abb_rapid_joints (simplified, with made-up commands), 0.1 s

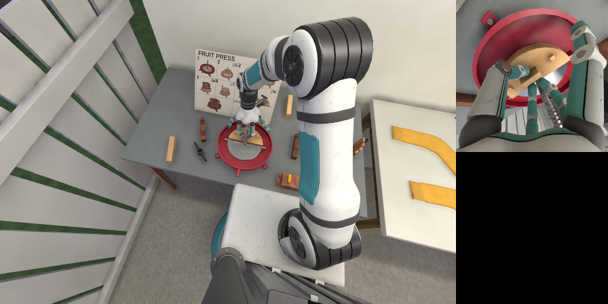R joints -29 37 106 1 52 -151, 456 221 98, -24 -12 -96, -97 3 24, 24, tips 0 -22 146, 92 -30 144, 11 16 146, -11 16 146, -92 -30 144. Torso joints 679. Base. Camera 2 203 843, 41 10 -91, 24 -97 0
MoveAbsJ [-28.7,37.4,105.8,0.8,52.1,-151.1], v10, fine, tool0;
g_MoveTo 23.8;
Set_thumb [0.0,-21.5,145.6];
Set_index [91.6,-29.7,144.2];
Set_middle [11.1,15.6,145.5];
Set_ring [-10.6,15.8,146.0];
Set_little [-91.8,-29.7,144.1];
Set_torso [679.1];
Set_base [0.0,0.0,0.0];

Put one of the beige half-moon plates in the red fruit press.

MoveAbsJ [-28.6,35.4,106.1,0.7,53.9,-151.1], v100, fine, tool0;
g_MoveTo 32.5;
Set_thumb [0.0,-25.3,145.9];
Set_index [106.4,-34.8,134.4];
Set_middle [13.7,19.0,146.6];
Set_ring [-14.1,19.4,146.9];
Set_little [-106.5,-34.8,134.4];
Set_base [0.1,0.2,0.0];
